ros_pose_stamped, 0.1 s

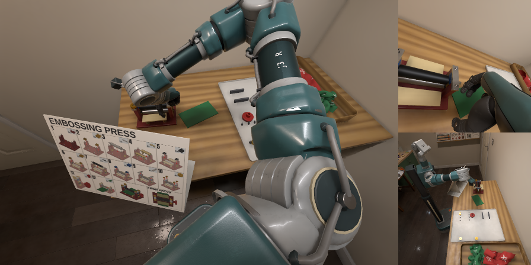R 504 -175 936, 1 0 -100, 57 -82 0, 51, tips 15 14 124, 24 80 125, 6 79 125, -10 40 66, -21 39 59. Base. Head -36 58. Camera 109 -44 1385, 43 -31 -85, -59 -81 0
pose: {position: {x: 0.5044, y: -0.1746, z: 0.9356}, orientation: {x: -0.954, y: -0.300, z: -0.005, w: 0.000}}
gripper: {position: 0.0506}
thumb: {thumb_x: 0.0154, thumb_y: 0.0139, thumb_z: 0.1243}
index: {index_x: 0.0239, index_y: 0.0795, index_z: 0.1254}
middle: {middle_x: 0.0064, middle_y: 0.0793, middle_z: 0.1253}
ring: {ring_x: -0.0098, ring_y: 0.0403, ring_z: 0.0658}
little: {little_x: -0.0214, little_y: 0.0387, little_z: 0.0595}
base: {forward: 0.0000, left: 0.0000, turn_left: 0.000}
head: {pan: -0.635, tilt: 1.008}

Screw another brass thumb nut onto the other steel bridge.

pose: {position: {x: 0.4729, y: -0.1993, z: 0.9301}, orientation: {x: -0.889, y: -0.458, z: -0.001, w: -0.001}}
gripper: {position: 0.0504}
thumb: {thumb_x: 0.0152, thumb_y: 0.0136, thumb_z: 0.1244}
middle: {middle_x: 0.0064, middle_y: 0.0793, middle_z: 0.1254}
ring: {ring_x: -0.0098, ring_y: 0.0403, ring_z: 0.0659}
little: {little_x: -0.0210, little_y: 0.0389, little_z: 0.0592}
base: {forward: 0.0001, left: 0.0000, turn_left: 0.000}
